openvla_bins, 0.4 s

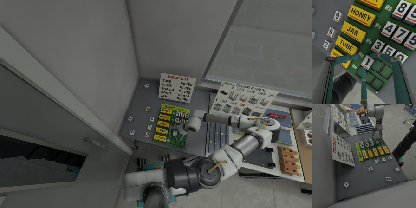R 145 235 1118, -32 36 88, 92 36 19, 44, tips 0 -28 200, 25 14 199, -25 14 199. Base. Camera 1154, -1 -46 -89

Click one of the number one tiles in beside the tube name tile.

127 129 130 128 128 128 42 128 128 128 128 128 128 129 128 129 128 128 128
